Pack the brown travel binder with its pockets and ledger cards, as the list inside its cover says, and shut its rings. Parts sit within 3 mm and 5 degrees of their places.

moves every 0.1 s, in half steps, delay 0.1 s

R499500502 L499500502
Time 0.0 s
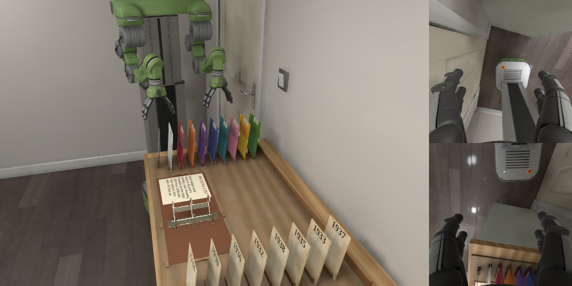C528 R428648616500600500589500546126t518426647i518574647m482574647r482426647e390613677 L504648654500600500411500454126t518574647i518426647m482426647r482574647e479613722

R499494502 L499494502
R499480502e500482500 L499480502e500482500
R500462500e501466498 L499462502e501466498
R500450500e501458498 L500450500e501458498
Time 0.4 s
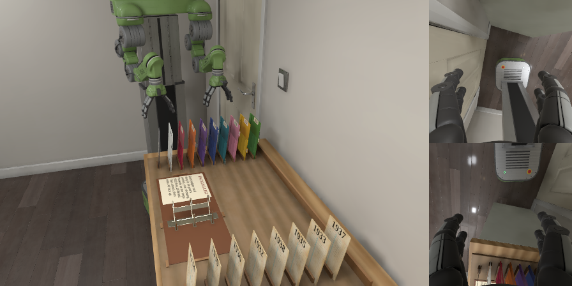C528 R428645616500600500589500546126t518426647i518574647m482574647r482426647e390611677 L504645654500600500411500454126t518574647i518426647m482426647r482574647e479611722

R499450502e500456500 L500450500e500456500
R499452502e499456502 L499452502e500456500
R501454503e500456500 L499454502e500456500
R501464503e499460502 L499464502e499458502
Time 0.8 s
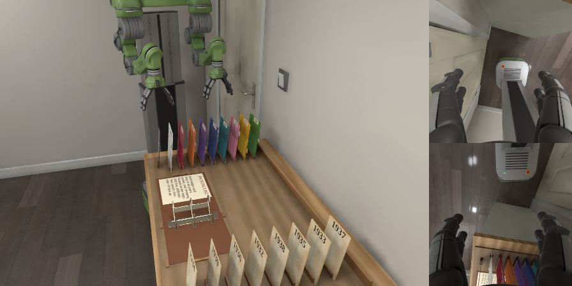C528 R428635616500600500589500546126t518426647i518574647m482574647r482426647e390602677 L504635654500600500411500454126t518574647i518426647m482426647r482574647e479602721

R499482502e499476502 L499482502e499476502
hold
hold
R500498500
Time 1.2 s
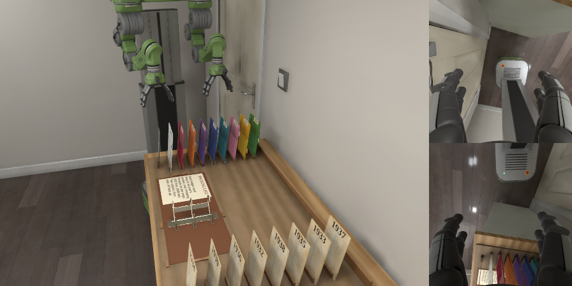C528 R428632616500600500589500546126t518426647i518574647m482574647r482426647e390596677 L504632654500600500411500454126t518574647i518426647m482426647r482574647e479596722

hold
hold
R502496494497500498500 L499498497500494500500
R505490482495500497500 L496498492498484499500
R512482462489502495500 L491498482497468498500
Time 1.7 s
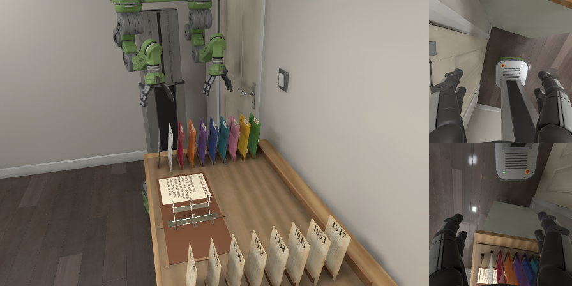C528 R428631615501600499589500546126t518426647i518574647m482574647r482426647e390597677 L504632654500600500413500451126t518574647i518426647m482426647r482574647e479596721

R518474442484502492500 L486496471497452498500
R516468426481504489500 L483496462494440498500
R510462417479506488500 L478496458494434498500
R494460416480510491500 L475494459493432500500
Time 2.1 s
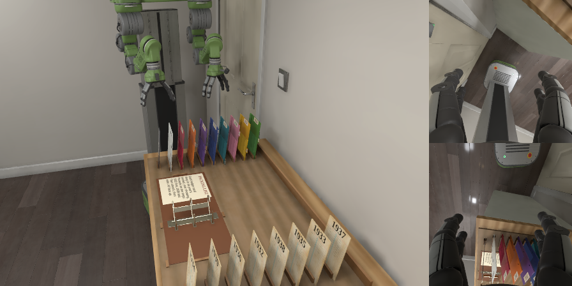C528 R432626602507599488590500544126t518426647i518574647m482574647r482426647e394599670 L501631647502600497436499424126t518574647i518426647m482426647r482574647e480599718

R474460417481514492500 L472492459492432502500
R455462424483520493500 L470492458492430502500
R441464426483522493500 L469490460492430502500
R434464431483522496500 L467490460491430503500
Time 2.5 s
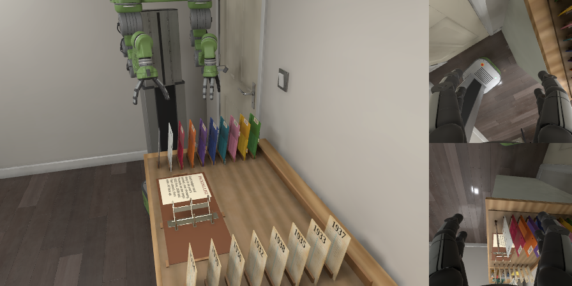C528 R426618584510596475594499533126t518426647i518574647m482574647r482426647e397601661 L495630638504600494480495402126t518574647i518426647m482426647r482574647e481600711

R431462434485522497500e495492468 L465490459489430505500
R433464442487522498500e491484474 L464488461489430505500
R436466452487520498500 L463486462490432508500
R449474465490514500500 L462486464490434508500
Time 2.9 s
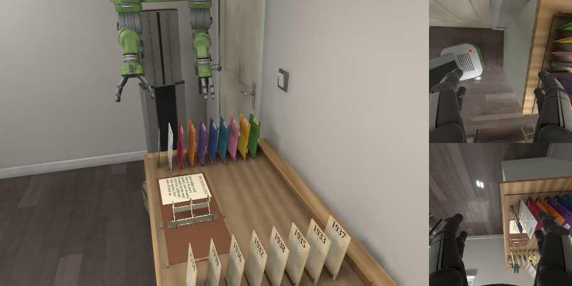C528 R412611570508593464598499519126t518426647i518574647m482574647r482426647e396599654 L488628629506599490530488405126t518574647i518426647m482426647r482574647e481601705

R467482477492510502500 L459486465489434509500
R485490490 L456484465489434509500
R496494499 L455482467489434512500
L454482468489434512500
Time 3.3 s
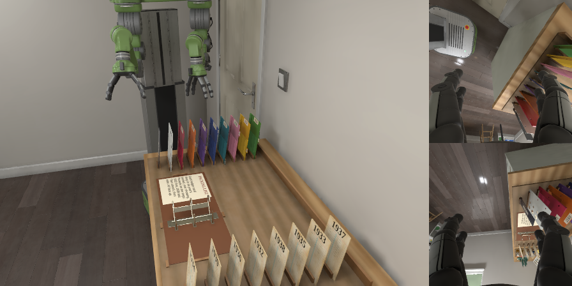C528 R405607565505591460599500513126t518426647i518574647m482574647r482426647e395599650 L479625621506599485571486431126t518574647i518426647m482426647r482574647e479602698

L453482470489434512500
L450480471490434515500
L449478472489434517500
L450478473492438516500
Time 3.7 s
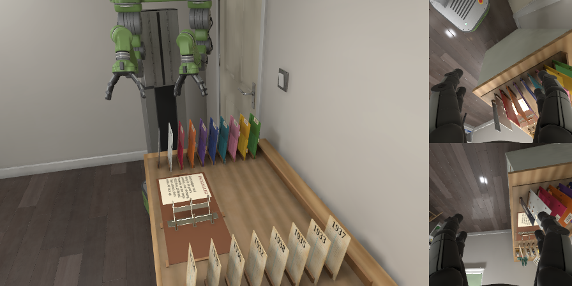C528 R405607565505591460599500513126t518426647i518574647m482574647r482426647e395599650 L469621614505598481596490472126t518574647i518426647m482426647r482574647e476601691

L454480478492442516500
L464484485494456513500
L477490491494472508500
L489494498497486505500e495496497
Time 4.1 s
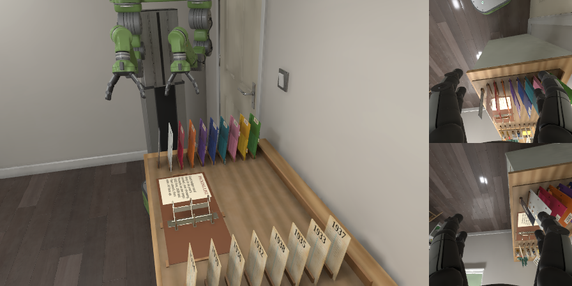C528 R405607565505591460599500513126t518426647i518574647m482574647r482426647e395599650 L460618609503597477600498509126t518574647i518426647m482426647r482574647e473600686

Le497496501
L501498503
R501500503
hold
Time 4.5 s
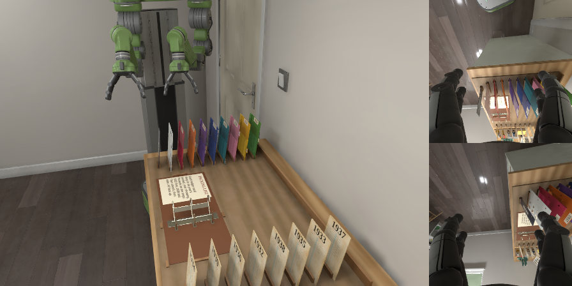C528 R405607565505591460599500513126t518426647i518574647m482574647r482426647e395599650 L459617608503597476599500513126t518574647i518426647m482426647r482574647e472599686

hold
L501498506
R501498506
hold
L502498504
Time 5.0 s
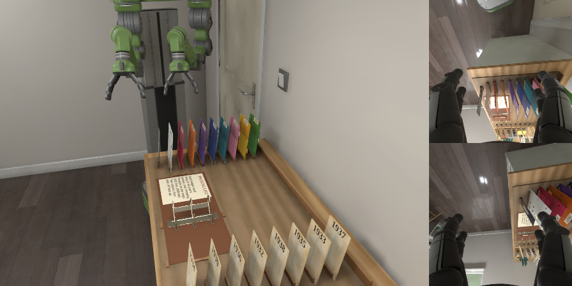C528 R405607565505591460599500513126t518426647i518574647m482574647r482426647e395599650 L459617609503597476599500513126t518574647i518426647m482426647r482574647e472599686

hold
R501498503
hold
B500498502
B500494505
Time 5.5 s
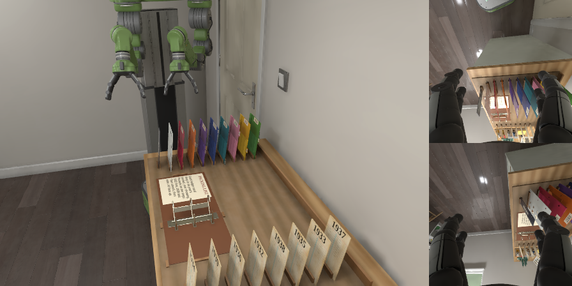C528 R405607566505591460599500513126t518426647i518574647m482574647r482426647e395599650 L459617609503597476599500513126t518574647i518426647m482426647r482574647e472599686

B500490508
B500487511
B500484514
B500481517
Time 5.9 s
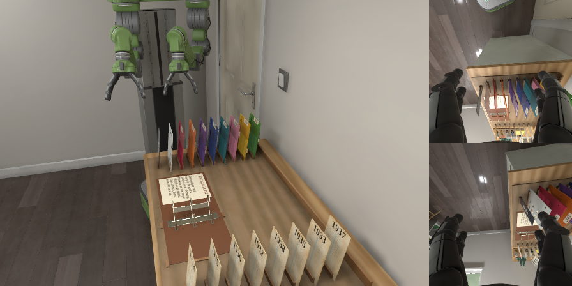C528 R406607563506591460599500515126t518426647i518574647m482574647r482426647e393599648 L459617608503597476599500515126t518574647i518426647m482426647r482574647e470599685

B500477519
B500474522
B500471525
B500468528
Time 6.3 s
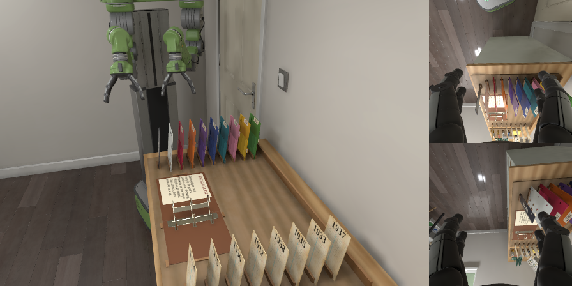C528 R406607558508591460598500521126t518426647i518574647m482574647r482426647e389599642 L456617605505597477598500521126t518574647i518426647m482426647r482574647e463599683

B500465531
B500462533
B500459535
B501456538
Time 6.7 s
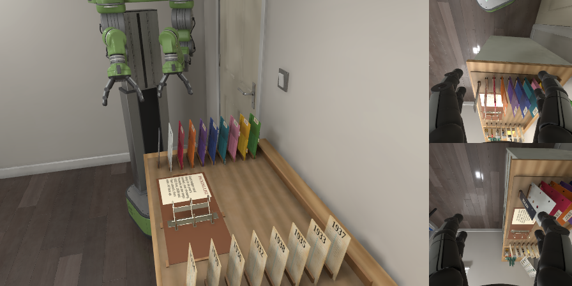C528 R407607549512591461595500530126t518426647i518574647m482574647r482426647e382599632 L452617601507597477595500530126t518574647i518426647m482426647r482574647e453599680

B501454540
B501452542
B501449544
B501446547
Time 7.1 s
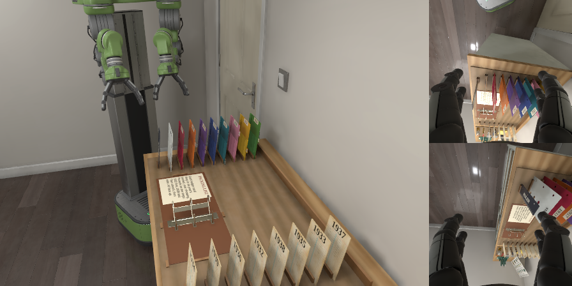C528 R409607538516591463591500541126t518426647i518574647m482574647r482426647e376599618 L448617595510597478591500541126t518574647i518426647m482426647r482574647e440599674

B501444548
B501442550
B501441551
B502439553
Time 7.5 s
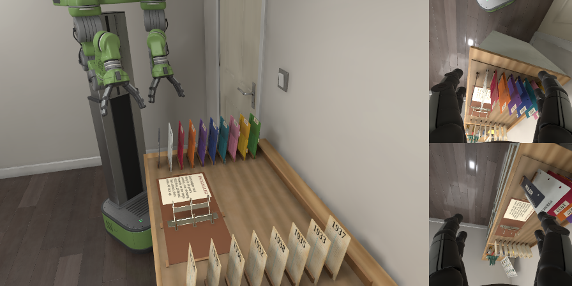C528 R414607526522591465585500553126t518426647i518574647m482574647r482426647e369599601 L444617588513597480585500553126t518574647i518426647m482426647r482574647e425599664

B502438554
B502437555
B502436556
B502434557
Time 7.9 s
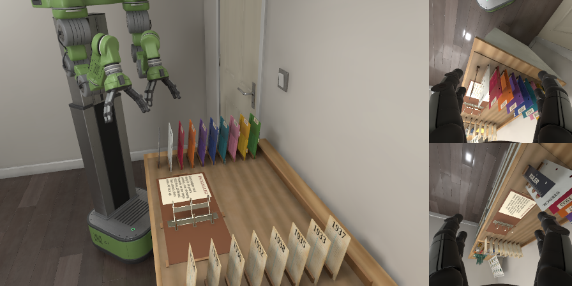C528 R421607513527591469575500566126t518426647i518574647m482574647r482426647e365599580 L442617579516597482575500566126t518574647i518426647m482426647r482574647e411599652

B502433558
B502433558
B502433558
B502432559
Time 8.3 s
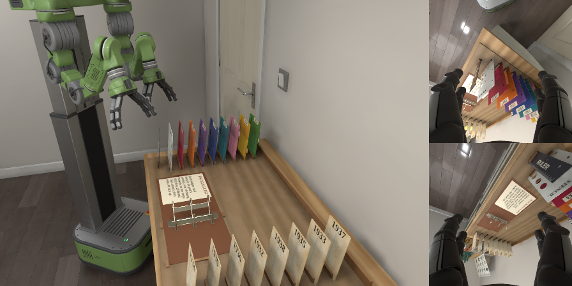C528 R431607500532591474563500578126t518426647i518574647m482574647r482426647e365599557 L440617569518597485563500578126t518574647i518426647m482426647r482574647e398599636

B502431560
B502432559
B502432559
B502432558
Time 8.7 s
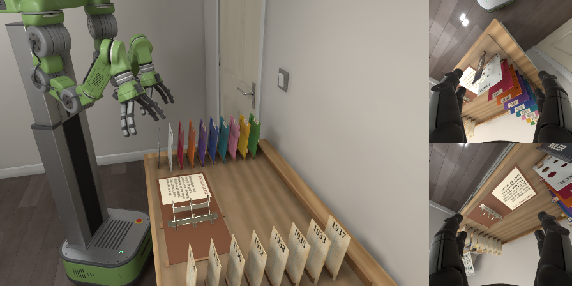C528 R443607489535591480549500587126t518426647i518574647m482574647r482426647e368599534 L440617558521597488549500587126t518574647i518426647m482426647r482574647e387599617

B502433558
B502434557
B502435557
B502436555
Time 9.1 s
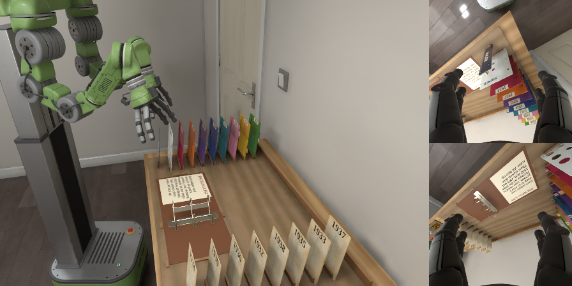C528 R456607480538591486533500594126t518426647i518574647m482574647r482426647e375599512 L442617548522597492533500594126t518574647i518426647m482426647r482574647e380599597

B502437555
B502439553
B502440552
B501442550
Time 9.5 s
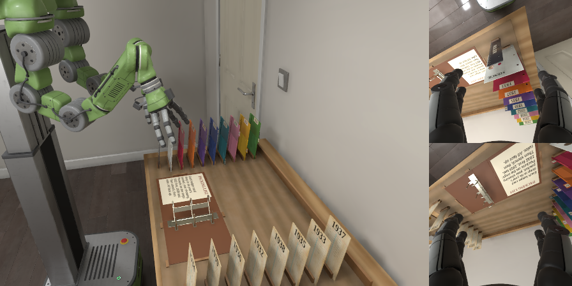C528 R470607475540591493518500598126t518426647i518574647m482574647r482426647e385599493 L445617539523597496518500598126t518574647i518426647m482426647r482574647e376599578

B501444549
B501446547
B501448545
B501450543
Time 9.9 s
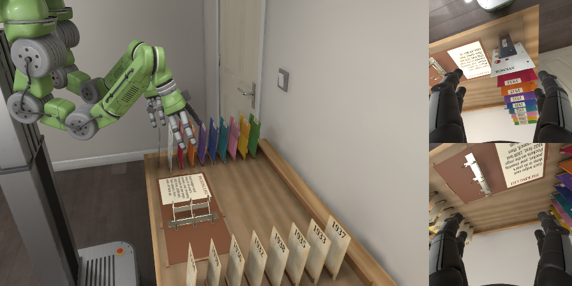C528 R483607472541591498504500600126t518426647i518574647m482574647r482426647e396599477 L449617532524597499504500600126t518574647i518426647m482426647r482574647e375599560

B501453541
B501455539
B500458537
B500460535
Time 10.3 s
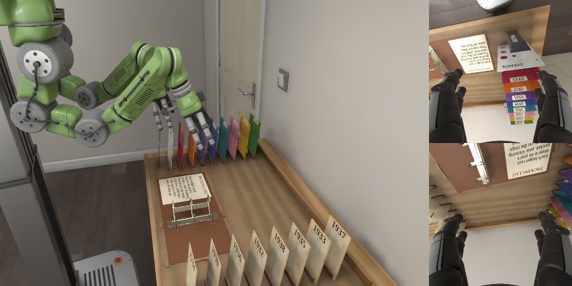C528 R494607470541591503492500600126t518426647i518574647m482574647r482426647e408599466 L454617526524597502492500600126t518574647i518426647m482426647r482574647e377599545

B500463532
B500466529
B500470526
B500473523
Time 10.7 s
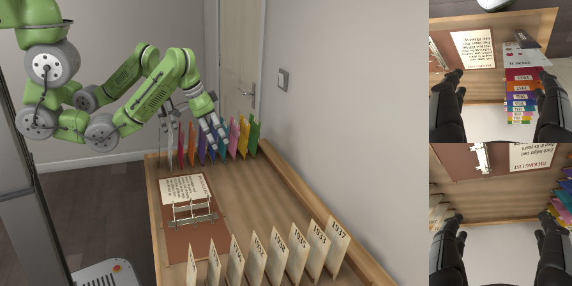C528 R503607470540591507483500599126t518426647i518574647m482574647r482426647e417599457 L457617522523597504483500599126t518574647i518426647m482426647r482574647e379599533

B500476521
B500479518
B500482515
B500485512
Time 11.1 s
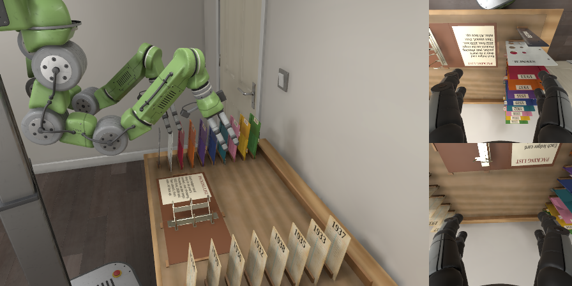C528 R508607471540591509477500597126t518426647i518574647m482574647r482426647e424599452 L460617520523597505477500597126t518574647i518426647m482426647r482574647e381599526

B500489510
B500493507
hold
hold
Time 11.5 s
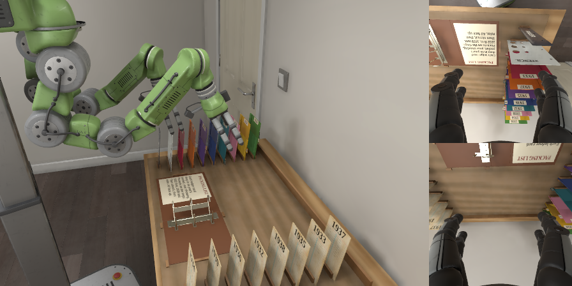C528 R511607471539591510475500597126t518426647i518574647m482574647r482426647e428599450 L461617519523597506475500597126t518574647i518426647m482426647r482574647e383599522

hold
hold
R500500493497500498500
R505502482492500497500
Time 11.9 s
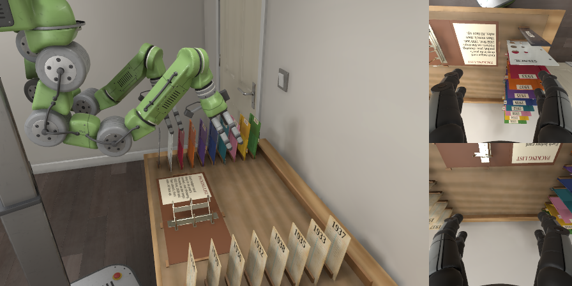C528 R511607471540591510475501597126t518426647i518574647m482574647r482426647e428599450 L461617519523597506475500597126t518574647i518426647m482426647r482574647e383599522

R511504473487500494500
R514504466481502492500
R516504455475502490500
R517502444469502489500
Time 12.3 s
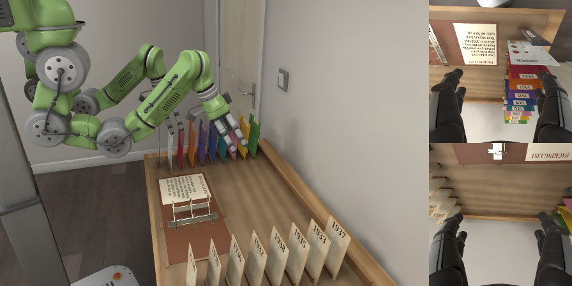C528 R514608464544590500476512596126t518426647i518574647m482574647r482426647e428599450 L461617519523597506475500597126t518574647i518426647m482426647r482574647e383599522

R519500433463500487500
R520494424457500485500
R523486416451500486500
R522478411444500486500e488508499
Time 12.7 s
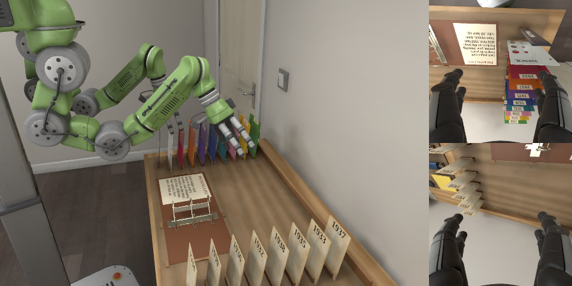C528 R519608449551582476478540589126t518426647i518574647m482574647r482426647e426601449 L461617519523597506475500597126t518574647i518426647m482426647r482574647e383599522

R519468409437498486500e485508497
R514456408431496487500e481510496
R511444413425496490500
R508430421418494492500
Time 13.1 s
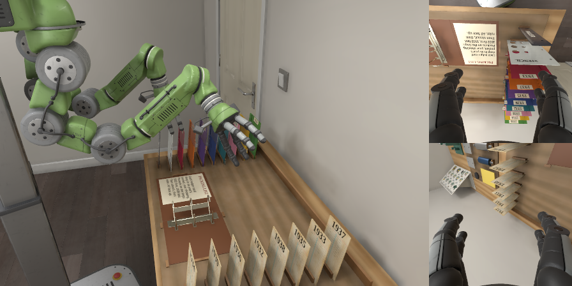C528 R523600429558560445481576562126t518426647i518574647m482574647r482426647e423603449 L461617519523597506475500597126t518574647i518426647m482426647r482574647e383599522

R505418433413494496500
R503406449406492499500
R504400473401492503500
R503398499396490507500
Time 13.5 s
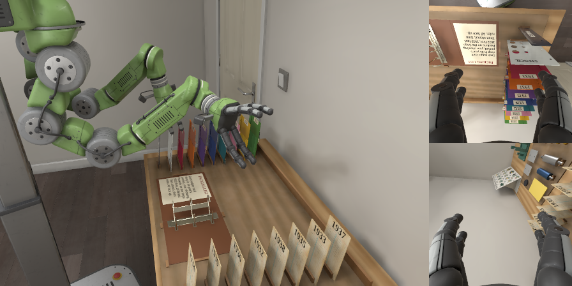C528 R525582416563516424480598504126t518426647i518574647m482574647r482426647e420606448 L461617519523597506475500597126t518574647i518426647m482426647r482574647e383599522

R505402528393490512500
R508414556387490517500
R510430584384490520500
R513454608382488524500
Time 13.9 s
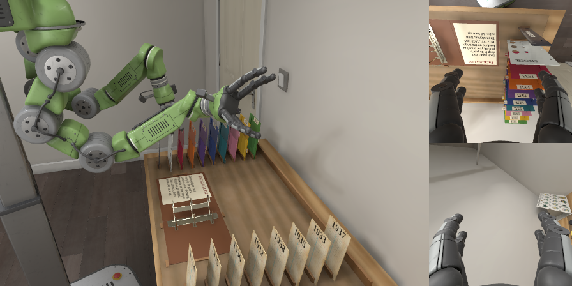C528 R527562423569467436472570434126t518426647i518574647m482574647r482426647e415609447 L461617519523597506475500597126t518574647i518426647m482426647r482574647e383599522

R517482631379488529500
R518510651376488529500
R514530667377486528500
R509540675378484523500e489518498 Le500498500
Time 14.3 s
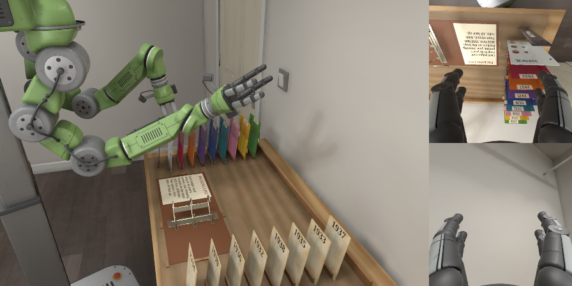C528 R532559452582446482472489405126t518426647i518574647m482574647r482426647e408612445 L461617519523597506475500597126t518574647i518426647m482426647r482574647e383599522

R506544669383484519500
R506542640393486514500
R510536606404486512500
R514532568413488514500e530506509
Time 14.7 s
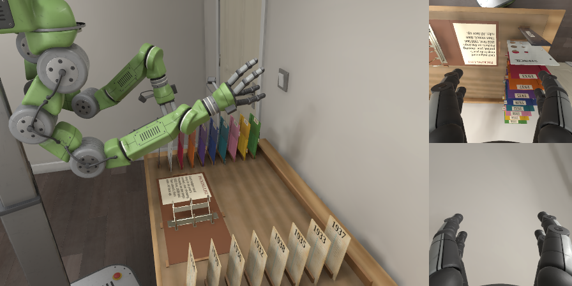C528 R535569485588462528485421440126t518426647i518574647m482574647r482426647e408613445 L461617519523597506475500597126t518574647i518426647m482426647r482574647e383599522

R516528540422490515500
R515530517431490516500
R514536497438488516500
R510542478446488519500e533492501
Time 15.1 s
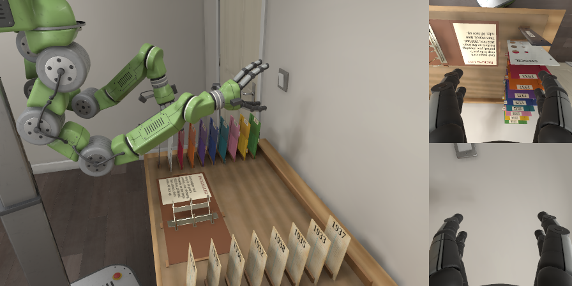C528 R539577493588492547497401489126t518426647i518574647m482574647r482426647e414613446 L461617519523597506475500597126t518574647i518426647m482426647r482574647e383599522

R506546463454488522500e536500498 Le502498501
R501546452463486523500
R496544446468484522500
R489540442470482519500
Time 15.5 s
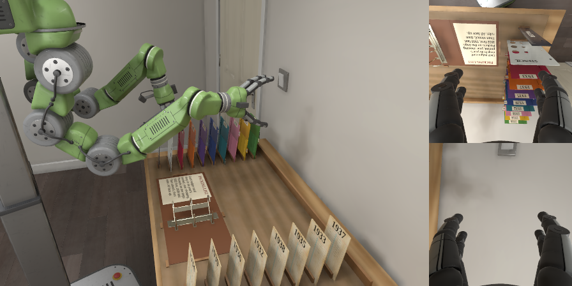C528 R540588485582520553511403520126t518426647i518574647m482574647r482426647e420612446 L461617519523597506475500597126t518574647i518426647m482426647r482574647e383599522

R481534439468482515500
R476530433465482512500
R474524424459480506500
R473520412451480498500
